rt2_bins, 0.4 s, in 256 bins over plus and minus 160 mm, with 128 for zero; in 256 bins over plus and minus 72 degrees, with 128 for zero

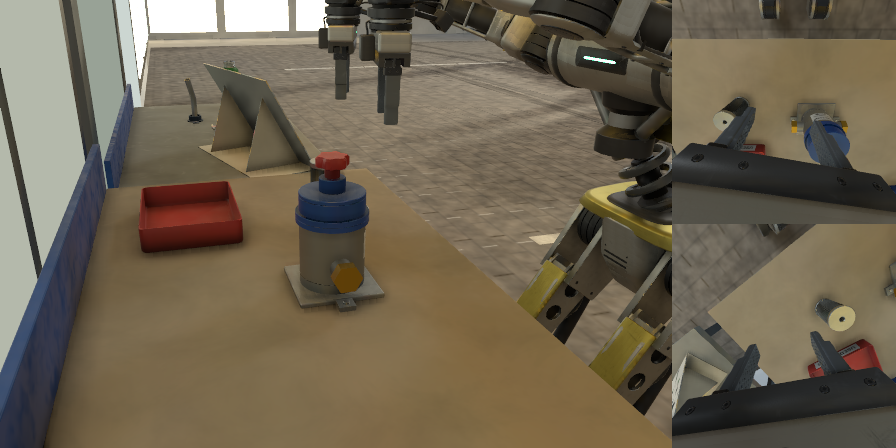R 450 -295 227, 0 0 -100, 35 94 0, 70. L 449 -50 234, 0 0 -100, 23 97 0, 75. Base. Camera 774 801 417, -25 -89 -38, -96 27 1

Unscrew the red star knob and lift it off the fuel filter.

0 128 128 128 128 128 128 93 128 128 128 128 128 128 81 138 128 130
